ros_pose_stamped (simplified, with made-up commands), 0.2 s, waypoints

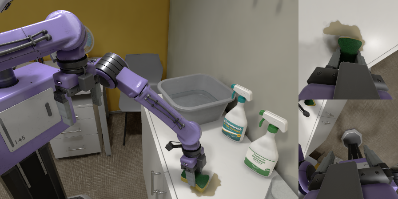R 357 34 378, 0 0 -100, 0 -100 0, 94. L 634 262 23, 23 -2 -97, -11 -99 -1, 47. Camera 755 -267 712, -44 71 -54, 85 52 0
right_pose: {position: {x: 0.3566, y: 0.0342, z: 0.3780}, orientation: {x: -1.000, y: 0.000, z: 0.000, w: 0.001}}
right_gripper: {position: 0.0940}
left_pose: {position: {x: 0.6336, y: 0.2620, z: 0.0231}, orientation: {x: 0.992, y: -0.057, z: 0.115, w: 0.003}}
left_gripper: {position: 0.0468}

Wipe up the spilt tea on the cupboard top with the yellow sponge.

right_pose: {position: {x: 0.3569, y: 0.0348, z: 0.3780}, orientation: {x: -1.000, y: 0.000, z: 0.000, w: 0.000}}
left_pose: {position: {x: 0.6306, y: 0.2272, z: 0.0210}, orientation: {x: 0.992, y: -0.058, z: 0.113, w: 0.006}}
left_gripper: {position: 0.0454}
